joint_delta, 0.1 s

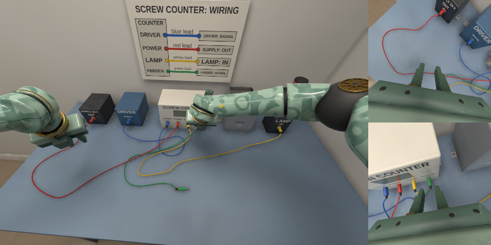R joints 97 11 -113 82 -141 72 -112, 597 -33 93, 50 -1 -86, -2 -100 0, 26. L joints 110 76 -112 131 92 -96 118, 424 368 169, 32 20 -93, 52 -86 -1, 27. Torso joints 322. Base. Head 4 46. Camera 153 5 559, 69 5 -72, 6 -100 0

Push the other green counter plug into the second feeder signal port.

R531479502579471632619500 L510564507492531492454500 B500500500
